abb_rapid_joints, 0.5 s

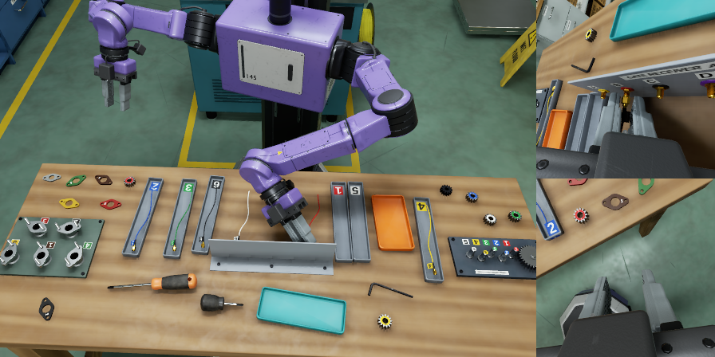R joints 130 86 82 128 -43 -119 83, 420 -331 152, 37 0 -93, 0 -100 0, 38. L joints 109 30 62 99 -77 -131 111, 590 255 39, 44 73 -52, 20 -64 -74, 15. Torso joints 564. Base. Camera 1128 357 950, -59 -22 -78, -34 94 0
T_ROB_R: MoveAbsJ [129.6,85.6,81.8,128.0,-42.7,-119.3,83.3], vmax, fine, tool0;
T_ROB_R: g_MoveTo 37.9;
T_ROB_L: MoveAbsJ [109.4,30.3,61.8,99.0,-77.0,-130.5,111.2], vmax, fine, tool0;
T_ROB_L: g_MoveTo 14.6;
Set_torso [564.4];
Set_base [0.0,0.0,0.0];

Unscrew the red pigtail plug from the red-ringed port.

T_ROB_R: MoveAbsJ [129.5,85.6,81.7,128.0,-42.8,-119.2,83.2], vmax, fine, tool0;
T_ROB_L: MoveAbsJ [108.9,36.6,66.5,102.7,-81.8,-121.8,110.1], vmax, fine, tool0;
T_ROB_L: g_MoveTo 0.0;
